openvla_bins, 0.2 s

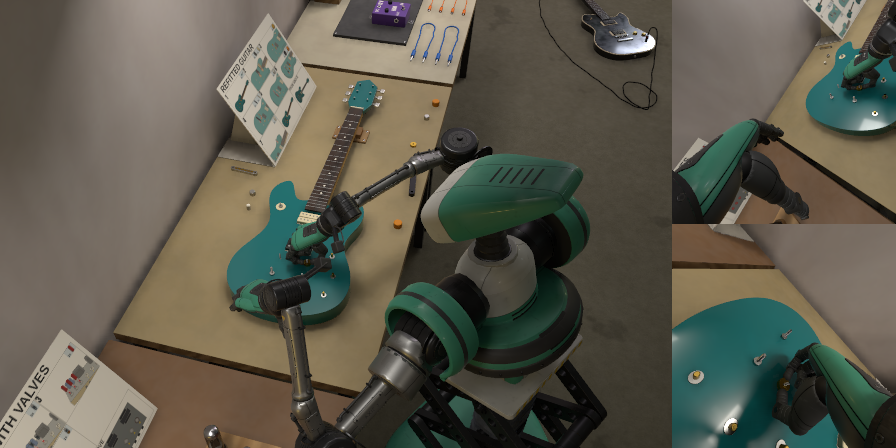R -74 104 1753, 3 67 74, -100 1 3, 6, tips 17 32 107, 18 61 108, 6 45 66, -10 42 58, -21 41 53. L -140 190 1383, 3 68 74, 70 51 -50, 96, tips 15 12 123, 21 -106 124, 4 -106 125, -13 -107 122, -28 -104 102. Base. Camera 1400, -3 -68 -74

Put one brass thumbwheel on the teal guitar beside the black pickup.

128 128 128 128 128 128 18 128 126 129 128 131 129 128 128 128 128 128 128 128 128 128 128 128 128 128 128 128 255 128 128 128 128 128 128 128 128 128 128 128 128 128 128 128 128 128 128
